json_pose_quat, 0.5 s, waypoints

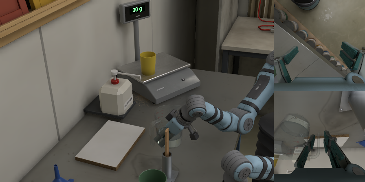R 544 -232 92, 29 -52 -81, 85 53 -4, 28. L 552 212 64, 0 0 -100, 0 100 0, 120. Camera 1041 809 918, -32 -82 -47, -92 38 -4
{"right": {"position": [0.544, -0.232, 0.092], "rotation": [0.263, 0.455, 0.834, -0.166], "gripper": 0.028}, "left": {"position": [0.552, 0.212, 0.064], "rotation": [0.000, 0.001, 1.000, 0.000], "gripper": 0.120}}

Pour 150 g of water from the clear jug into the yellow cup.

{"right": {"position": [0.560, -0.260, 0.080], "rotation": [0.310, 0.441, 0.818, -0.200]}, "left": {"position": [0.552, 0.212, 0.063]}}
